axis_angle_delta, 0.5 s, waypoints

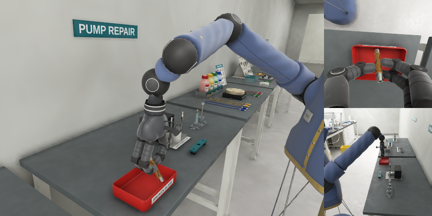R 781 311 906, 1 0 -100, 47 88 0, 7, tips 0 -16 158, 15 15 160, -15 11 159. Camera 715 891 1289, 7 -95 -31, -99 -9 4

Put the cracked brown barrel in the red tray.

position: 0.6 -0.3 -4.0; rotation: 0.60 0.43 0.68 0.8; gripper: 0.0; thumb: 0.0 0.4 -0.2; index: 0.0 -0.9 -0.5; middle: 0.0 -0.2 -0.1
